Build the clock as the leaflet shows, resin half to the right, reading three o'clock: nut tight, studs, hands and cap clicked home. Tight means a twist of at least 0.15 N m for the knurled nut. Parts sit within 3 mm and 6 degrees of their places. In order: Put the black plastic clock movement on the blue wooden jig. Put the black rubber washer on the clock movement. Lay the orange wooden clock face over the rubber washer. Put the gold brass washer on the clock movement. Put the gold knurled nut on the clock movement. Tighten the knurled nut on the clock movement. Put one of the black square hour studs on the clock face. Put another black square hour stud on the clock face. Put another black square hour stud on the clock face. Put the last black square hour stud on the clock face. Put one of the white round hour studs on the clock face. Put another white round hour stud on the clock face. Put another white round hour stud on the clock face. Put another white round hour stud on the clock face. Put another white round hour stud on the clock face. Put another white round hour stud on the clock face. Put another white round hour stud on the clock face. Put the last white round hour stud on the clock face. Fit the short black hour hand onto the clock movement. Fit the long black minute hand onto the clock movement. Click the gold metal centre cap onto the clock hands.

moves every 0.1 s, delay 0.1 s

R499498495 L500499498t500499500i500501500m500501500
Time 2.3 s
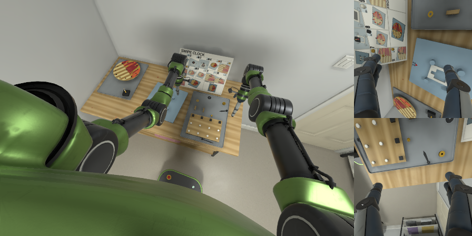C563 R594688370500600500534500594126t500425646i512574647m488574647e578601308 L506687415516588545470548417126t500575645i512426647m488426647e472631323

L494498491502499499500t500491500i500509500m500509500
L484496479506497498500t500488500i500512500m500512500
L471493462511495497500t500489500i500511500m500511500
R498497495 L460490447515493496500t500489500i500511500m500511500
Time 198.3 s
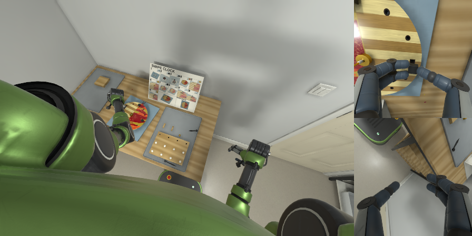C563 R588713295475591535448458574056t500463645i512536647m488536647e548654215 L387727388497600501412497548013t500515629i512485630m488485630e435645303

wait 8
L501499499
hold
hold
L501501499499499498500
L501503498498498496500
L500506498498497496500
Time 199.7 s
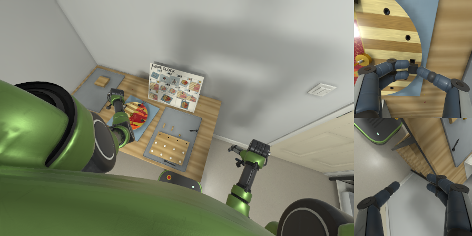C563 R588713295475591534448458574056t500463645i512536647m488536647e549654215 L387727389497600501412497547013t500515629i512485630m488485630e435645303

L500508498
L500508498
L500506499
L500506499
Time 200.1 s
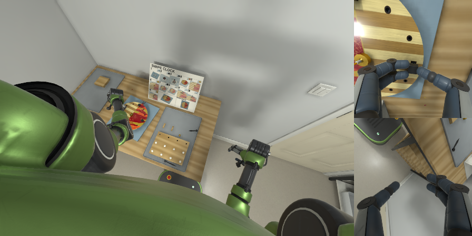C563 R588713295475591534448458574056t500463645i512536647m488536647e549654215 L387729388501600499411501545013t500515629i512485630m488485630e434643306

L500505499
hold
hold
hold
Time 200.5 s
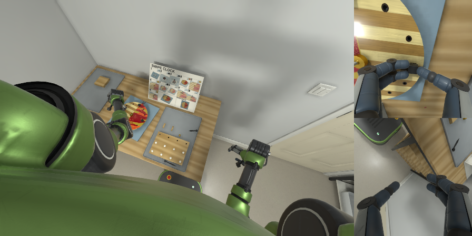C563 R588713295475591535448458574056t500463645i512536647m488536647e549654215 L387731388501600499411501545013t500515629i512485630m488485630e433643307

hold
L501501499
L501504499
L501505499
L501504499
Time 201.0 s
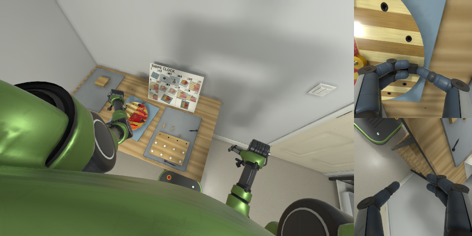C563 R588713295475591534448458574056t500463645i512536647m488536647e549654215 L387732388501600499411501545013t500515629i512485630m488485630e433643307

L500502499
hold
L501499499
L501497499
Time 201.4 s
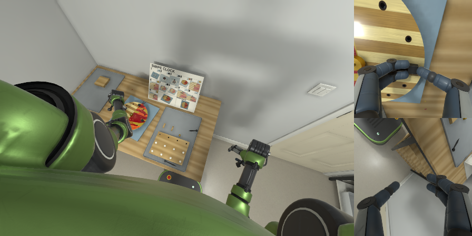C563 R588713296475591535448458574056t500463645i512536647m488536647e548654215 L387733389501600499411501545013t500515629i512485630m488485630e433642308

L501495499
L501494499
hold
hold
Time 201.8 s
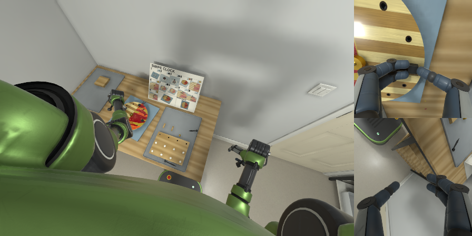C563 R589713295475591534448458574056t500463645i512536647m488536647e549654215 L387732388501600499411501545013t500515629i512485630m488485630e433642307

hold
hold
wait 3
L500500498t500498499i500502500m500502499
L500502498t500501500i500501500m500501500
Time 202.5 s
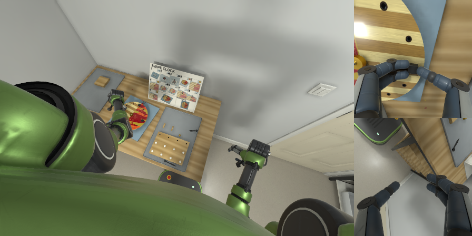C563 R588713295475591534448458574056t500463645i512536647m488536647e549654215 L387732388501600499411501545013t500515629i512485630m488485630e434643307

Lt500502500i500499500m500498500
Lt500503500i500497500m500497500
L500498499t500503500i500495500m500496500
L500497499t500506500i500493500m500494500
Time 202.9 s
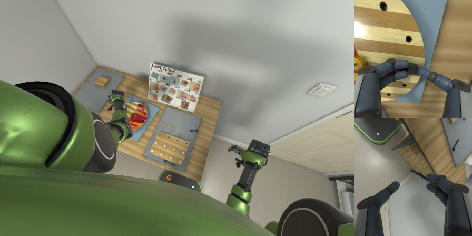C563 R588713295475591534448458574056t500463645i512536647m488536647e549654215 L387733388501600499411501545017t500518629i512484631m488484630e433642307

L500495499
L501492499m500496500
L501485499
L501478498
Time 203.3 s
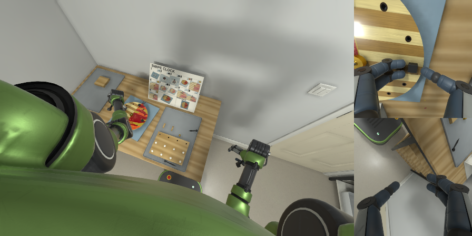C563 R588713295475591534448458574056t500463645i512536647m488536647e549654215 L387732388501600499411501545028t500523629i512478631m488478630e433643307

L501469498
L504465495500500499500
L518470483499500498500
L535480467498500496500
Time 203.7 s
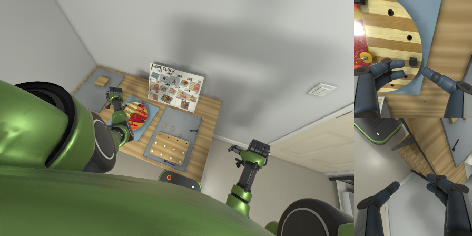C563 R588713295475591534448458574056t500463645i512536647m488536647e549654215 L387724388501600500411501545029t500524629i512477631m488477631e435645304

L550489454497500495500
L558495447497500494500
L562497443497499493500
L563499442497499493500
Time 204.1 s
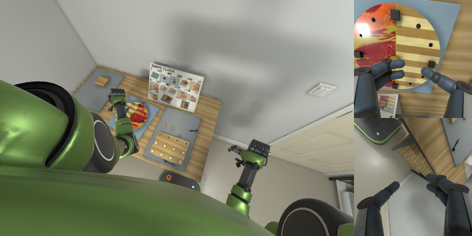C563 R588713295475591534448458574056t500463645i512536647m488536647e549654215 L399719377505600498411505545029t500524629i512477631m488477631e442651290

L563500442496499493500
L563500442496499493500
L563500442496499493500
L563500441496499492500
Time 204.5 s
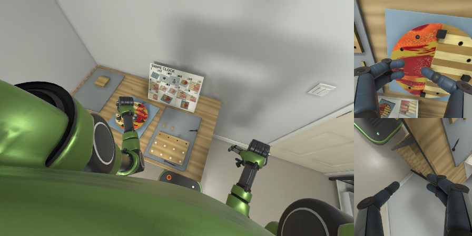C563 R588713296475591534448458574056t500463645i512536647m488536647e548654215 L419719360512599495411513544029t500524629i512477631m488477631e449655272

L563500441496499492500
L563500441496499492500
L563501442496499493500
L561505443497499493500
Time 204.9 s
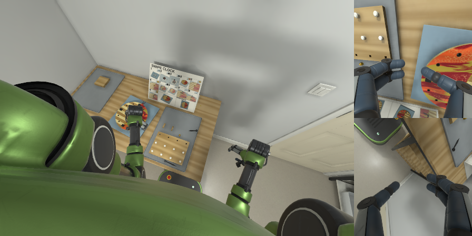C563 R588713296475591534448458574056t500463645i512536647m488536647e548654215 L438719343519598491412521542029t500524629i512477631m488477631e452655254

L553514450497499493500
L543523458497500493500
L529528472
L517527483
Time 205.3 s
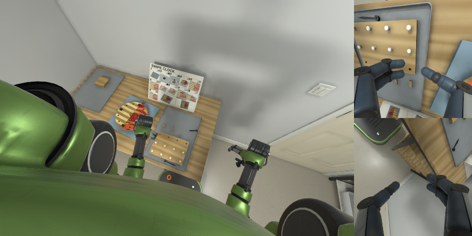C563 R588713296475591535448458574056t500463645i512536647m488536647e548654216 L456722327525596488413528541029t500524629i512477631m488477631e449652241

L508519492
hold
hold
hold
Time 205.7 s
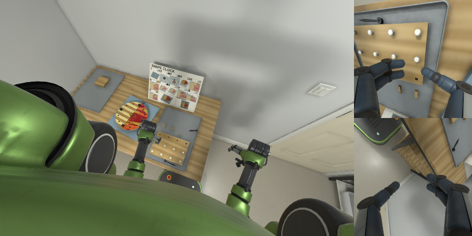C563 R588713296475591535448458574056t500463645i512536647m488536647e548654216 L460729323528595487414530541029t500524629i512477631m488477631e448652239

L500500499
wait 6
L499500500
hold
hold
hold
L500509499500495500500t500496501i500505500m500504500
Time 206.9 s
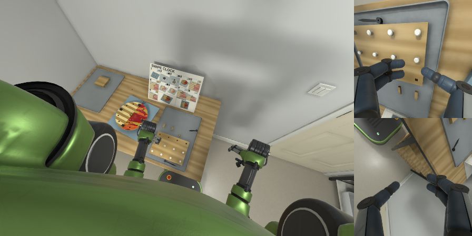C563 R588713296475591535448458574056t500463645i512536647m488536647e548654216 L460729323528595487414531541029t500524629i512477631m488477631e448652240

L500518499500491500500m500505500
L500525499500490500500t500495500i500505500m500505500
L500525499t500495500i500505500m500505500
L500521500t500498499i500502499m500501500
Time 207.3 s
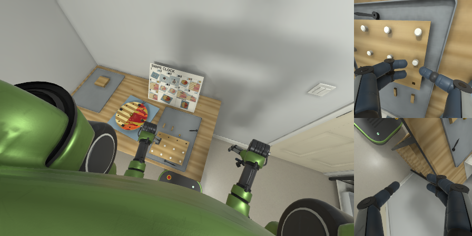C563 R588713296475591535448458574056t500463645i512536647m488536647e548654216 L460734323529595489411531534020t500519630i512482631m488482630e448652241

L500517499t500494497i500505498m500504498
Lt500498499i500502499m500501499
Lt500494497i500504498m500504498
Lt500500501i500500501m500500501
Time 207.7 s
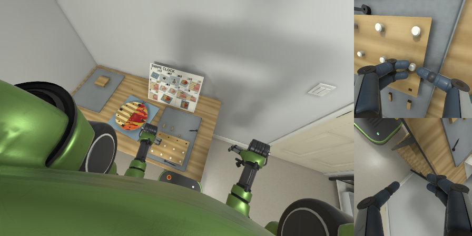C563 R588713296475591535448458574056t500463645i512536647m488536647e548654216 L460739323529595489410531532013t500515628i512486630m488485629e448652242

Lt500497499i500503500m500503500
Lt500503502i500499501m500500501
Li500499501m500500501
Lt500498502i500503501m500503501
Li500504501m500504501
L499500500t500496501i500505500m500505500
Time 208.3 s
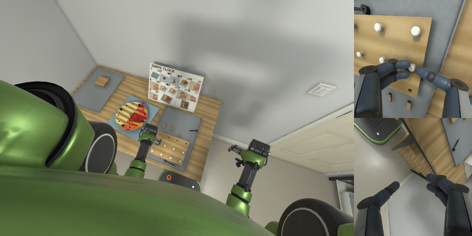C563 R588713296475591535448458574056t500463645i512536647m488536647e548654216 L460739323529595490410531532009t500513629i512487631m488487631e448652242

Lt500495500i500505500m500505500
Lt500495500i500505500m500505500
Lt500500499i500505500m500505500
Lt500499499i500501499m500501499
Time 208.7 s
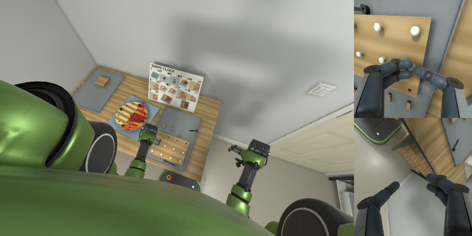C563 R588713296475591535448458574056t500463645i512536647m488536647e548654216 L460739323529595490410531532001t500509630i512491632m488491632e448652242

Lt500498498i500502498m500501498
Lt500496498i500502498m500502498
hold
L500500499t500497499
hold
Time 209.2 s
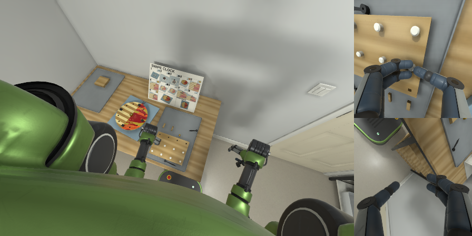C563 R588713296475591535448458574056t500463645i512536647m488536647e548654216 L460740323529595490410531532001t500509629i512492631m488491631e448653242

L500501499
hold
hold
hold
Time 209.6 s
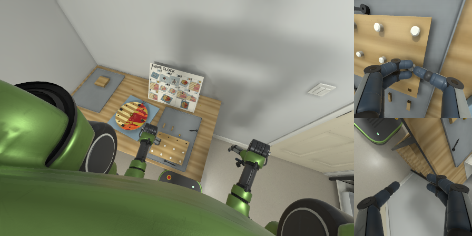C563 R588713296475591535448458574056t500463645i512536647m488536647e548654216 L460740323529595490410531532001t500509629i512492631m488491631e448652243

hold
L500498499
L500496499
L500492499
L500489499
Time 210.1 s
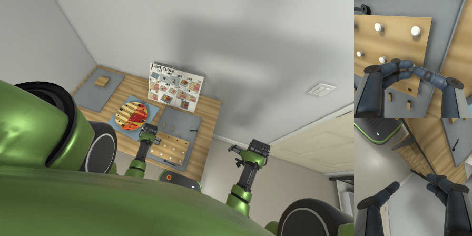C563 R588713296475591535448458574056t500463645i512536647m488536647e548654216 L460739323529595490410531532000t500509629i512492631m488491631e448652242

L499486499
L499485499
L499488499
L500492500
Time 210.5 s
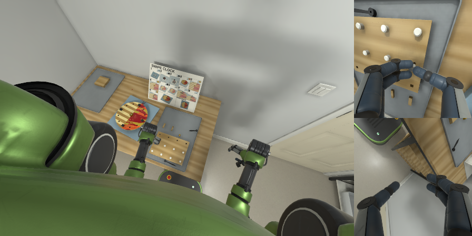C563 R588713296475591535448458574056t500463645i512536647m488536647e548654216 L460735323529595490410531532000t500508629i512492631m488491631e448652241

hold
hold
hold
hold
L499491501
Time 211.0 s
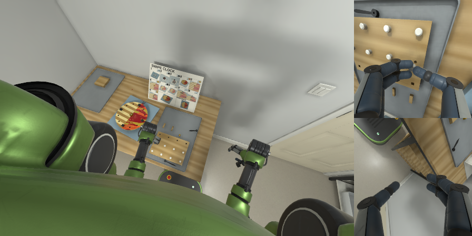C563 R588713296475591535448458574056t500463645i512536647m488536647e548654216 L460734323529595490410531532000t500508629i512492631m488491631e448652241

L498482504500499499500
L493470515
L487463529499498498500
L479462548499498497500
